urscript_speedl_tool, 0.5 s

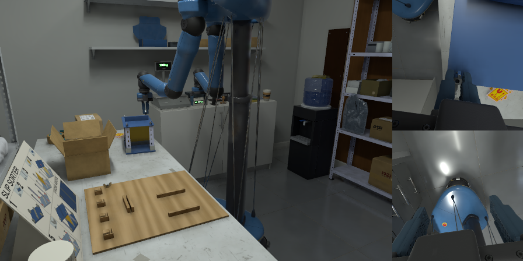R 19 385 2040, 0 100 0, 94 0 35, 94. L -325 381 1728, 0 100 0, -97 0 -25, 13. Base. Camera 573, 0 28 96, 100 0 0

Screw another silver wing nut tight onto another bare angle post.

speedl(in_tool([0.000, 0.000, 0.000, 0.00, 0.00, 0.00]), a=5) # right
rq_move(0) # right
speedl(in_tool([0.001, -0.001, 0.004, 0.00, 0.00, -0.46]), a=5) # left
rq_move(255) # left
set_base([0.000, 0.000, 0.000])
